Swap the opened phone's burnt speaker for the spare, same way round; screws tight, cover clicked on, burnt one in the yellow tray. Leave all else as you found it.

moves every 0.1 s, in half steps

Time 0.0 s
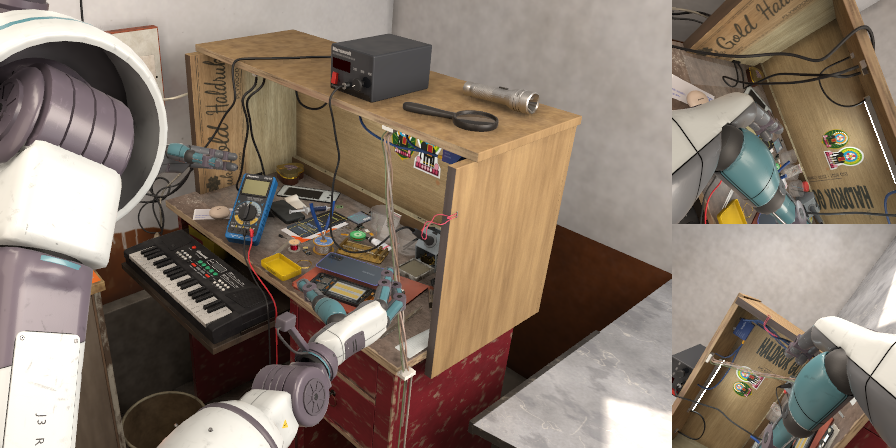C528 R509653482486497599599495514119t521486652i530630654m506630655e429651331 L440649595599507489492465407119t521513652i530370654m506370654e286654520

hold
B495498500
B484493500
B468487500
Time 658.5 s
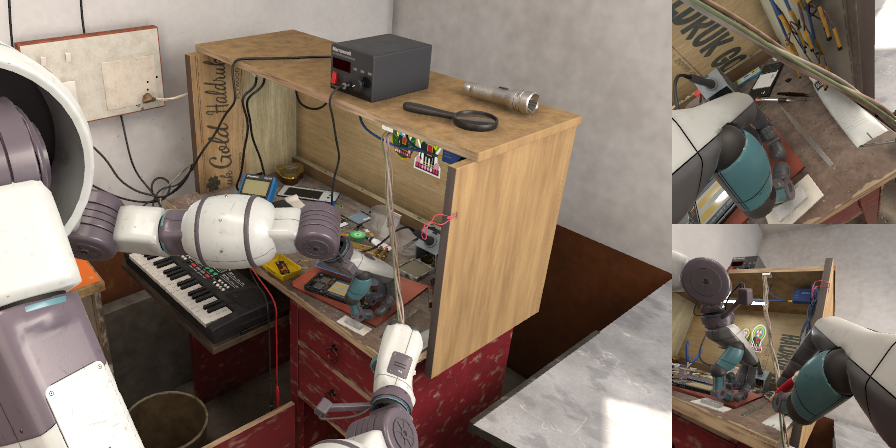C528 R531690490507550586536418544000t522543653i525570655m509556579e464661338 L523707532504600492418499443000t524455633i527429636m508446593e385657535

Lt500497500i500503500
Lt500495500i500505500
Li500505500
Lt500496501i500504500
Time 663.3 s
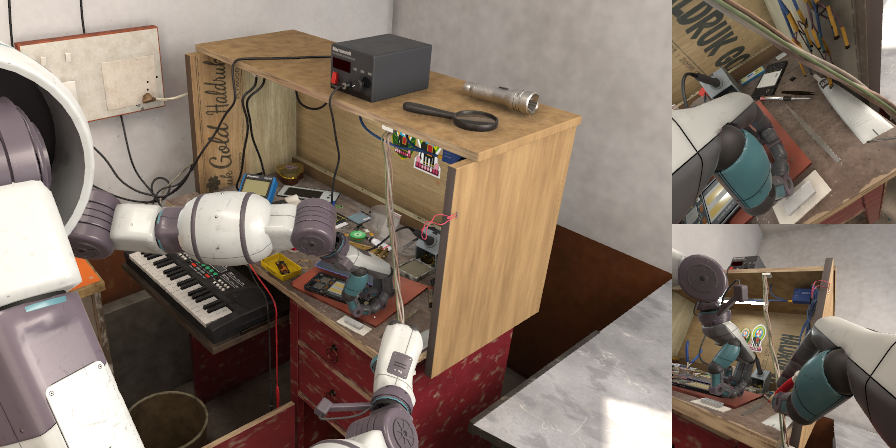C528 R531690490507550586536418544000t522543653i525570655m509556579e464661338 L521706533504600492418499443000t524451633i528434635m509445585e383657536

hold
hold
hold
hold
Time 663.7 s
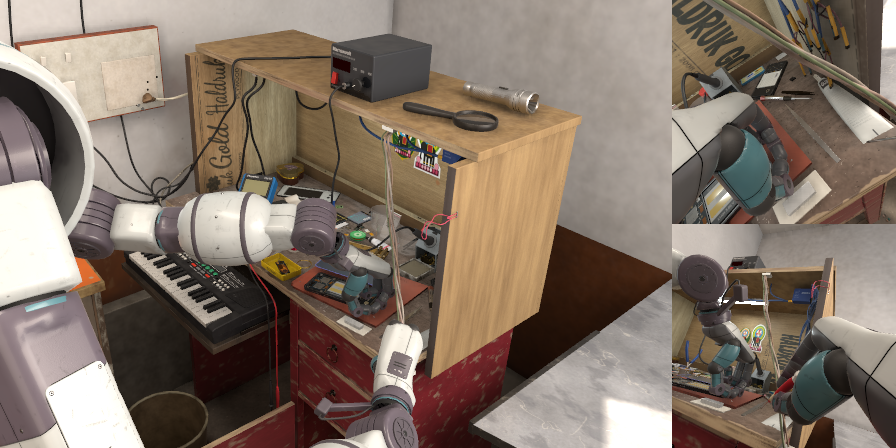C528 R531690490507550586536418544000t522543653i525570655m509556579e464661338 L521706533504600492418499443000t524451633i528434635m509445585e383657536

hold
hold
hold
hold
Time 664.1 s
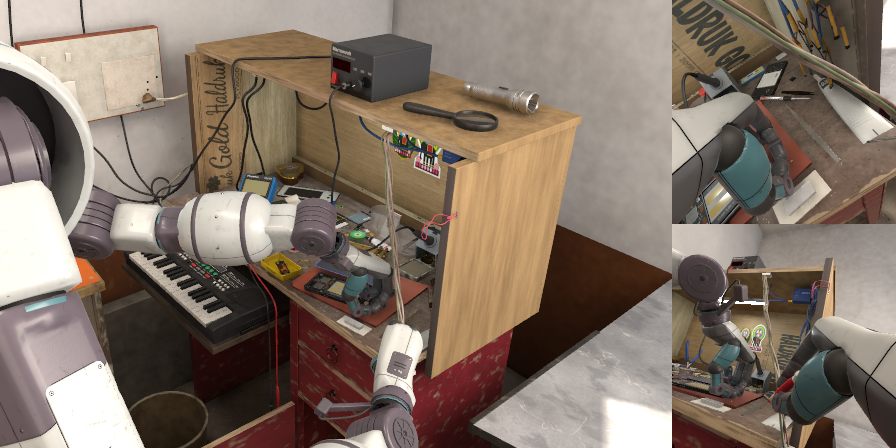C528 R531690490507550586536418544000t522543653i525570655m509556579e464661338 L521706533504600492418499443000t524451633i528434635m509445585e383657536

hold
hold
hold
hold
L498498501t500499500
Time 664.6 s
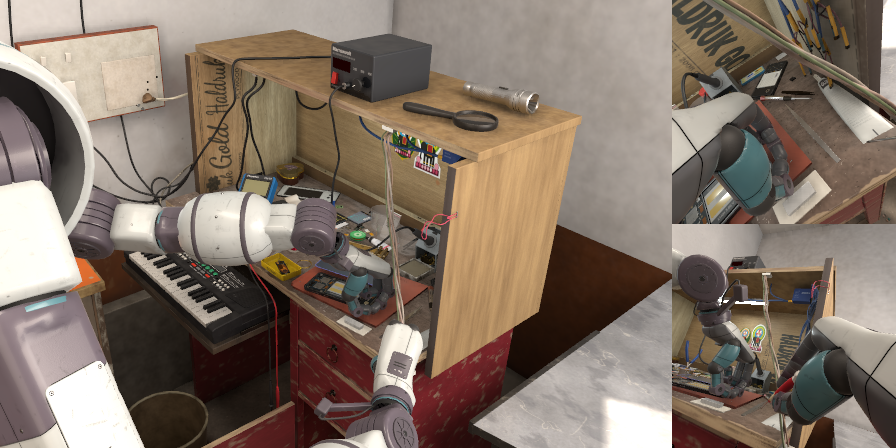C528 R531690490507550586536418544000t522543653i525570655m509556579e464661338 L521706533504600492418499443000t524451633i528434635m509445585e383657536

L497494502t500501500i500498500m500500503
L495492503t500504500i500495500m500500506
L492492503i499495500m500500506
Lm500500504
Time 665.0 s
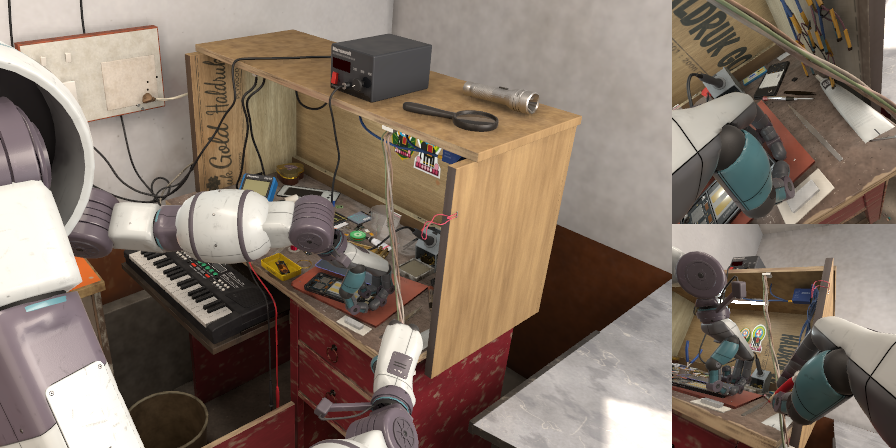C528 R531690490507550586536418544000t522543653i525570655m509556579e464661338 L520705534504600492418499442000t524454633i527429635m509446591e382657536

Lt500501501
hold
hold
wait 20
L499500498500484500500
